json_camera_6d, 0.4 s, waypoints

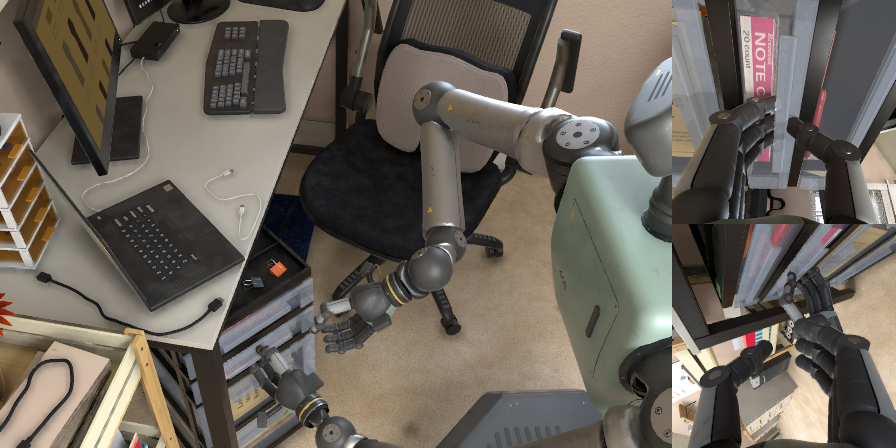R -21 200 1304, -80 52 30, 57 51 64, 24, tips 0 -22 145, 23 20 147, 0 20 146, -23 20 146. L -149 261 1417, -64 -56 52, 2 -69 -72, 4, tips 0 10 141, 23 -11 146, 0 -11 147, -23 -12 147. Camera 1614, 0 -71 -70
{"right": {"position": [-0.021, 0.200, 1.304], "rotation": [-0.182, -0.688, 0.703, 0.574, 0.506, 0.644], "gripper": 0.024, "thumb": [0.000, -0.022, 0.145], "index": [0.023, 0.020, 0.147], "middle": [0.000, 0.020, 0.146], "ring": [-0.023, 0.020, 0.146]}, "left": {"position": [-0.149, 0.261, 1.417], "rotation": [-0.769, 0.451, -0.453, 0.019, -0.693, -0.721], "gripper": 0.004, "thumb": [0.000, 0.010, 0.141], "index": [0.023, -0.011, 0.146], "middle": [0.000, -0.011, 0.147], "ring": [-0.023, -0.012, 0.147]}}

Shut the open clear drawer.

{"right": {"position": [-0.021, 0.200, 1.304], "rotation": [-0.182, -0.688, 0.703, 0.575, 0.506, 0.644], "gripper": 0.025, "thumb": [0.000, -0.022, 0.145], "index": [0.023, 0.020, 0.147], "middle": [0.000, 0.020, 0.146], "ring": [-0.023, 0.020, 0.146]}, "left": {"position": [-0.151, 0.262, 1.418], "rotation": [-0.768, 0.449, -0.456, 0.010, -0.703, -0.711], "gripper": 0.008, "thumb": [0.000, 0.013, 0.141], "index": [0.023, -0.014, 0.146], "middle": [0.000, -0.014, 0.147], "ring": [-0.023, -0.015, 0.147]}}
